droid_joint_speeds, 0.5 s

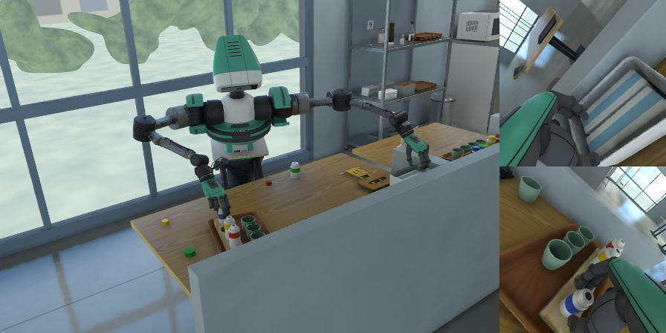R joints 110 50 -109 101 66 -39 40, 616 -140 71, 7 4 -100, 91 41 8, 39, tips 15 20 124, 24 74 125, 7 74 125, -10 41 60, -22 40 55. L joints 82 95 -75 71 83 -48 1, 454 738 109, -7 16 -98, -91 -41 0, 49, tips 15 -15 125, 24 -78 125, 7 -79 126, -10 -41 64, -22 -40 58. Torso joints 163. Base. Camera 2165 -190 913, -92 10 -39, 13 99 -6

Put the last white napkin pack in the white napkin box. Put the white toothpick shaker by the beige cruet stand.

[0.00, 0.00, 0.00, 0.00, 0.00, 0.00, 0.00, 0.60, 0.000, 0.000, 0.000, 0.000, 0.000, 0.000, 0.000, 0.000, 0.000, 0.000, -0.004, 0.009, -0.001, -0.002, 0.008, 0.02, 0.05, 0.00, 0.02, 0.14, 0.04, -0.04, 0.49, 0.000, 0.000, 0.000, 0.000, 0.000, 0.000, 0.000, 0.000, -0.002, 0.000, 0.002, 0.002, 0.001, 0.003, 0.005, 0.000, 0.000, 0.000, 0.000]
